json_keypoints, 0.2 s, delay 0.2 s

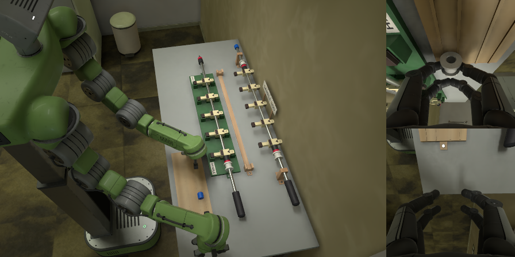R 459 -469 137, 0 2 -100, 100 1 0, 41, tips 19 -29 146, 18 29 147, -18 29 146, -18 -29 146. L 476 0 42, 4 50 -87, -100 8 0, 19, tips 18 18 146, 18 -18 146, -18 -5 141, -18 5 141. Base. Camera 373 -697 1231, 9 56 -82, 99 -17 -1
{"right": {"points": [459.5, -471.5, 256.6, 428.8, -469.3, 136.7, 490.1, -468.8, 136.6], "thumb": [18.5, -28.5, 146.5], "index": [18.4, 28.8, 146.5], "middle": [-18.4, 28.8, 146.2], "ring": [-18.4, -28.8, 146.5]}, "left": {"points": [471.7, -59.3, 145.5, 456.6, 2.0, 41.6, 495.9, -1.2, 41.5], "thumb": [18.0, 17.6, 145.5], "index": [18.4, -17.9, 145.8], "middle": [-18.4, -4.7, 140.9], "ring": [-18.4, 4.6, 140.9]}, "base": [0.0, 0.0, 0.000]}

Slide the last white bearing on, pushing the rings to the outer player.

{"right": {"points": [459.6, -471.4, 256.5, 428.8, -469.3, 136.6, 490.3, -468.8, 136.5], "thumb": [18.4, -28.2, 146.4], "index": [18.4, 29.1, 146.4], "middle": [-18.4, 28.8, 146.1], "ring": [-18.4, -29.0, 146.4]}, "left": {"points": [480.7, -8.2, 178.6, 475.7, 52.3, 74.4, 500.5, 50.6, 75.1], "thumb": [18.1, -16.4, 126.1], "index": [18.4, 28.4, 114.9], "middle": [-18.4, 25.4, 118.5], "ring": [-18.4, -26.6, 118.9]}}
